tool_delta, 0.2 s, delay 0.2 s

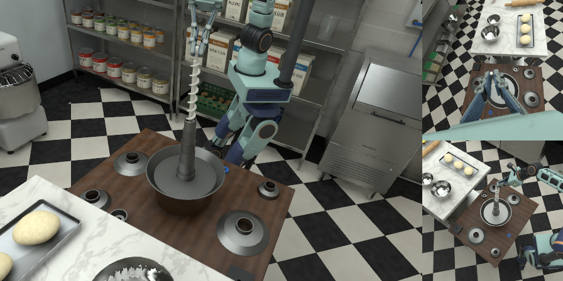R -2 289 783, -7 76 -64, -99 -1 10, 9. Base. Camera 866, 7 60 79, 99 -12 0

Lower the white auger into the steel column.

R466499539500500500491
